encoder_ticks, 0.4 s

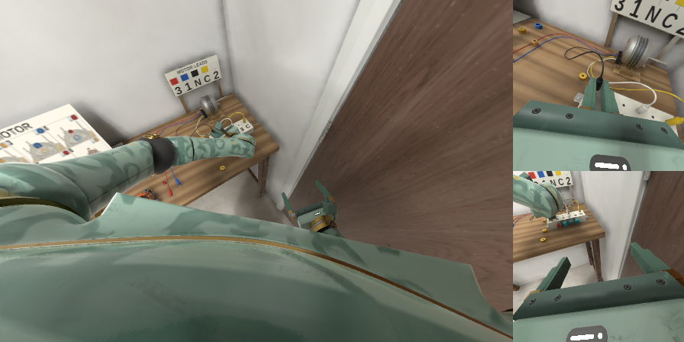R joints -37 -2 -10 119 56 -23 114, 311 -98 131, 84 42 -34, 49 -86 15, 110. L joints 48 15 -89 57 35 -114 -17, 525 285 75, 47 78 -42, 85 -52 0, 10. Torso joints 457. Base. Camera 93 12 673, 43 9 -90, 19 -98 0
1628,2030,1933,3403,2680,1781,3351,110,2595,2221,1039,2700,2443,753,1855,10,457,0,0,2048

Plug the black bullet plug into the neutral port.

1628,2030,1933,3404,2680,1781,3351,110,2591,2204,1028,2663,2432,781,1853,0,457,0,0,2048
